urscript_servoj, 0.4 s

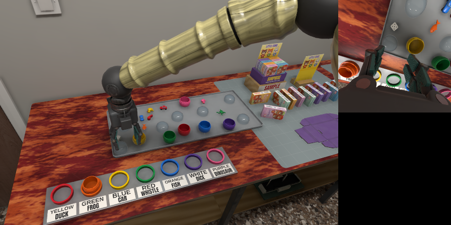R joints 125 5 44 91 -47 -57 57, 755 86 77, -1 0 -100, 0 -100 0, 61. Torso joints 507. Camera 238 147 647, 70 -29 -66, -35 -94 3
servoj([2.1888, 0.0946, 0.7742, 1.5895, -0.8179, -0.9885, 0.9888])
rq_move(117)
set_torso([0.507])

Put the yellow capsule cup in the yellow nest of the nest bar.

servoj([2.1594, 0.1515, 0.7451, 1.5402, -0.8378, -1.0103, 0.9074])
set_torso([0.508])
